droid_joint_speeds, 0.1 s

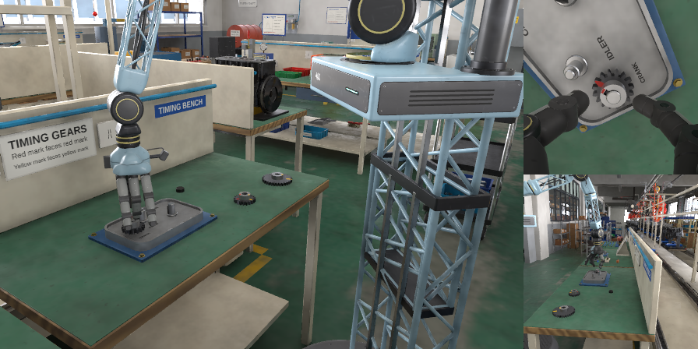R joints 28 62 11 106 -38 16 -88, 634 -197 923, 1 0 -100, -22 98 0, 48, tips 0 -37 176, 30 110 169, 0 35 178, -30 110 169. Torso joints 795. Camera 496 895 1416, -18 -92 -35, -98 19 2

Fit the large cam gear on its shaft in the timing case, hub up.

[0.22, -0.16, -0.20, 0.36, 0.06, -0.27, 0.16, 0.55, 0.000, -0.030, 0.000, 0.000, 0.040, -0.032, 0.000, 0.037, 0.001, 0.000, 0.040, -0.032, -0.001]
